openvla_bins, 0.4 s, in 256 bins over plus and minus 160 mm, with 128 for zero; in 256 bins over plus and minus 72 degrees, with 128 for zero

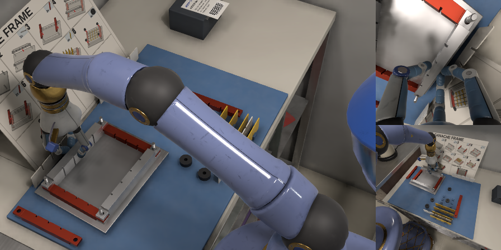R -266 54 1322, 8 66 75, -85 -35 40, 18, tips 0 -24 147, 8 11 142, -8 11 142. Base. Camera 1912, -2 -63 -78

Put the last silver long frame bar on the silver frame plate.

124 117 88 129 129 131 74 128 122 128 140 132 131 115 132 131 128 128 128
